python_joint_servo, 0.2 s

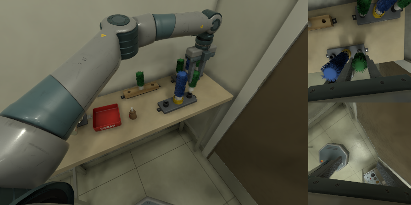R joints 28 105 -8 131 -66 97 -142, 334 -476 251, 0 0 -100, 0 -100 0, 128. L joints 99 2 -97 56 -79 89 -86, 722 -36 150, -1 0 -100, 64 -77 0, 43. Torso joints 686. Base. Head 15 47. Camera 132 17 562, 66 18 -73, 26 -97 0
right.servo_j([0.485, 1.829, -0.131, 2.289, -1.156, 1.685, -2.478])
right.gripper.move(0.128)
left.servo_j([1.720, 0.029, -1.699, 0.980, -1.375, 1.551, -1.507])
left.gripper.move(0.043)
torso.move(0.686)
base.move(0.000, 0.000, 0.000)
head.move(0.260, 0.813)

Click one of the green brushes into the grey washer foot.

right.servo_j([0.483, 1.829, -0.129, 2.289, -1.156, 1.685, -2.478])
left.servo_j([1.704, 0.030, -1.706, 0.983, -1.385, 1.537, -1.507])
left.gripper.move(0.033)
